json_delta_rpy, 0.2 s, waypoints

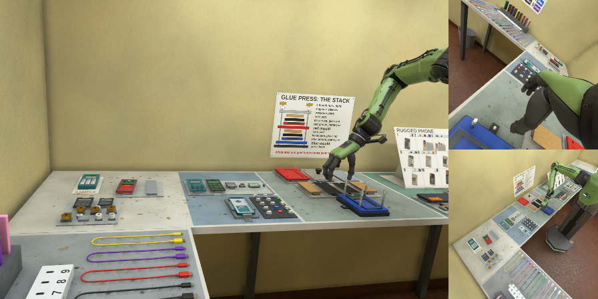R 310 -315 121, 2 0 -100, 96 27 2, 74, tips 15 2 124, 24 91 125, 6 91 125, -10 41 66. Base. Camera 799 869 478, -4 -97 -23, -100 3 7

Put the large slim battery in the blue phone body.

{"arm": {"position": {"x": 0.0, "y": -0.1, "z": 0.1}, "rotation": {"roll": 0.0, "pitch": 0.1, "yaw": 0.0}, "thumb": {"thumb_x": 0.1, "thumb_y": 0.3, "thumb_z": 0.0}, "index": {"index_x": 0.0, "index_y": 0.2, "index_z": 0.0}, "middle": {"middle_x": -0.1, "middle_y": -0.5, "middle_z": 0.0}, "ring": {"ring_x": 0.0, "ring_y": 0.3, "ring_z": -0.1}}, "base": {"forward": 48.4, "left": 0.8, "turn_left": 2.2}}
